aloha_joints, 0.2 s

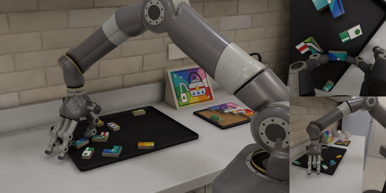R joints 2 49 3 74 -21 67 -107, 727 -5 23, 0 0 -100, 1 100 0, 46, tips 0 -36 158, 30 110 168, 0 33 160, -30 113 167. Torso joints 771. Base. Camera -93 733 562, 55 -76 -33, -81 -58 -1
[0.037, 0.852, 0.047, 1.298, -0.359, 1.168, -1.867, 0.30, 0.000, -0.036, 0.158, 0.030, 0.110, 0.168, 0.000, 0.033, 0.160, -0.030, 0.113, 0.167, 0.771, 0.000, 0.000, 0.000]

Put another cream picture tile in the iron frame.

[0.041, 0.836, 0.045, 1.299, -0.363, 1.188, -1.871, 0.20, 0.000, -0.034, 0.157, 0.030, 0.109, 0.168, 0.000, 0.030, 0.159, -0.030, 0.117, 0.163, 0.771, 0.000, 0.000, -0.001]
